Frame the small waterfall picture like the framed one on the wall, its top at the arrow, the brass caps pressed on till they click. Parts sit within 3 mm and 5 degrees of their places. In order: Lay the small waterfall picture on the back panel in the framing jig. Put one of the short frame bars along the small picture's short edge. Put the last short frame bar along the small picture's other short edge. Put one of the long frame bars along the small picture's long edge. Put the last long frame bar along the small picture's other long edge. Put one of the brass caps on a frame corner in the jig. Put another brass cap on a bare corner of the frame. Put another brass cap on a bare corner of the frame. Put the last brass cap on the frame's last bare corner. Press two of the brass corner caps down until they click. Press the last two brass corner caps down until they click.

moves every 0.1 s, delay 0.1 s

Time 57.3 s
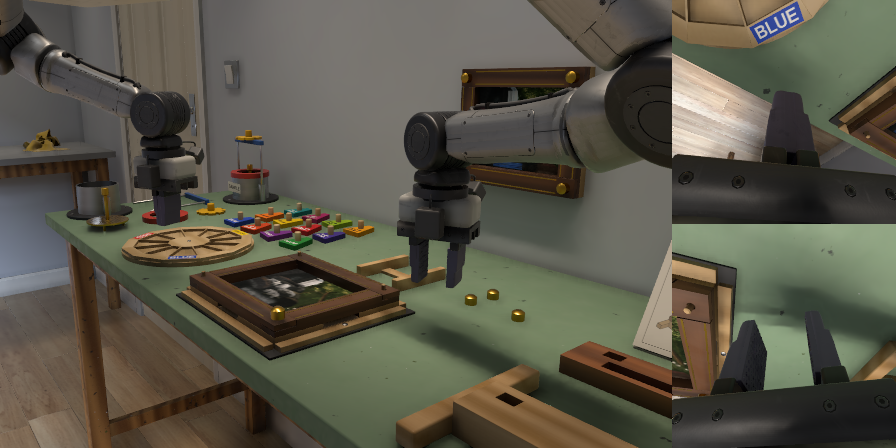C513 R537564436500600500589500454036e569500364 L429559497500600500588500452000e356481516

R554501513
R551503513
R541510510
R525519506
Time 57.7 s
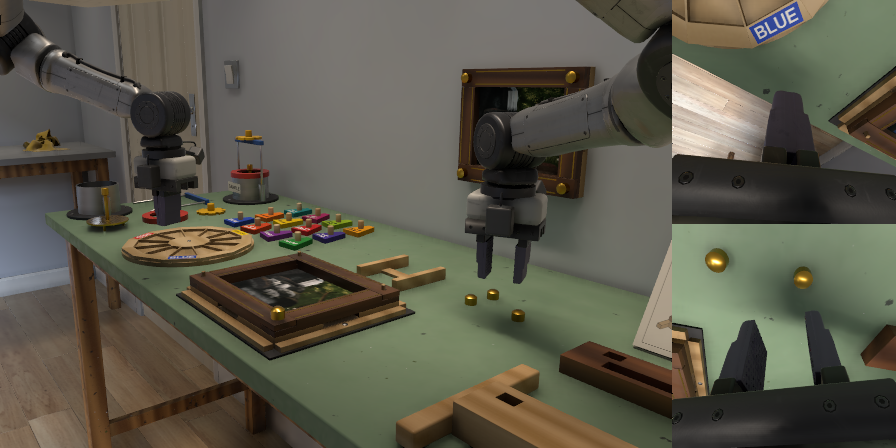C513 R560565442500600500589500454036e576494366 L429559497500600500588500452000e356481516

R511524502
R502522501
R500515500
hold
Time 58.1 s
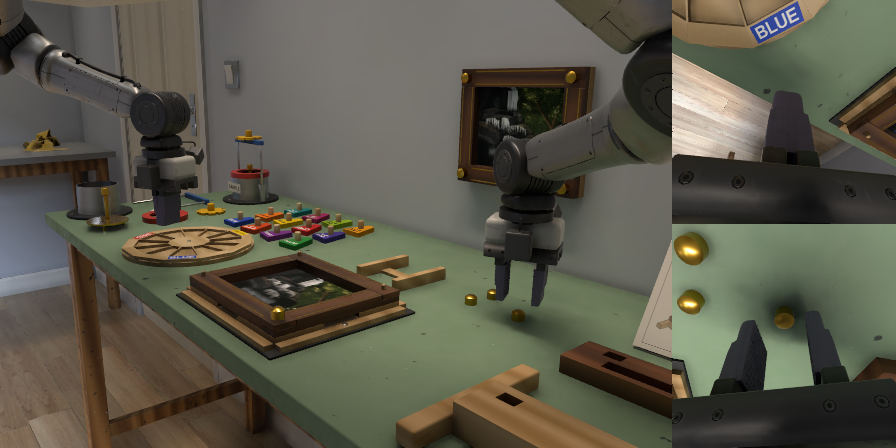C513 R564574443500600500589500454036e574496368 L429559497500600500588500452000e356481516

R500501499
hold
R500500500
R500503500
